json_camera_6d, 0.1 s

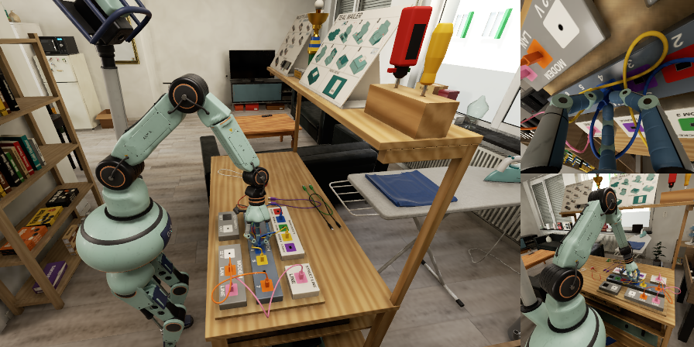R -5 257 918, 5 98 18, 82 -14 56, 12, tips 0 -15 144, 10 6 143, -12 8 144. Base. Camera 1580, 0 -87 -50
{"arm": {"position": [-0.005, 0.257, 0.918], "rotation": [-0.577, -0.120, 0.808, 0.816, -0.142, 0.561], "gripper": 0.012, "thumb": [0.000, -0.015, 0.144], "index": [0.010, 0.006, 0.143], "middle": [-0.012, 0.008, 0.144]}, "base": [0.000, 0.000, 0.000]}

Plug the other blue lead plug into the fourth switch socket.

{"arm": {"position": [-0.003, 0.252, 0.913], "rotation": [-0.596, -0.247, 0.764, 0.803, -0.214, 0.557], "gripper": 0.025, "thumb": [0.000, -0.020, 0.146], "index": [0.018, 0.010, 0.146], "middle": [-0.019, 0.010, 0.147]}, "base": [0.000, 0.000, 0.000]}
